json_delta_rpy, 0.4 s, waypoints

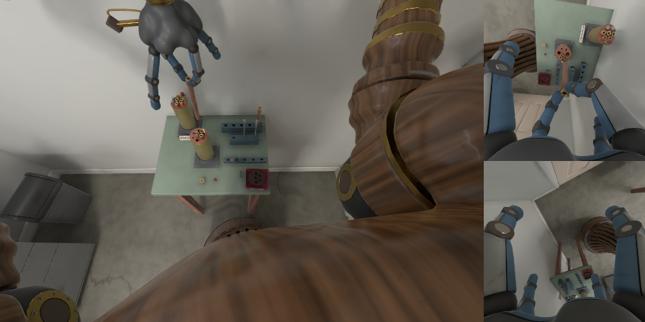R 108 -751 427, 0 0 -100, 0 100 0, 195, tips 0 -110 179, 109 0 179, 0 109 179, -109 0 179. L 539 -44 472, 0 -1 -100, 86 51 0, 10, tips 0 15 178, 116 0 177, 1 -15 178, -122 0 175. Base. Camera 94 -26 829, 39 -16 -91, -37 -93 0

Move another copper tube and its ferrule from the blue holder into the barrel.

{"right": {"position": {"x": -0.2, "y": -0.2, "z": -0.1}}, "left": {"position": {"x": -13.1, "y": 39.2, "z": -1.3}, "rotation": {"roll": 0.4, "pitch": 0.4, "yaw": 9.1}, "grip": 0.00, "thumb": {"thumb_x": 0.0, "thumb_y": -16.2, "thumb_z": -9.6}, "index": {"index_x": 0.5, "index_y": 0.0, "index_z": -0.3}, "middle": {"middle_x": -0.1, "middle_y": 24.5, "middle_z": -15.5}, "ring": {"ring_x": 0.4, "ring_y": 0.0, "ring_z": 0.2}}, "base": {"forward": 0.0, "left": -0.1, "turn_left": 0.0}}
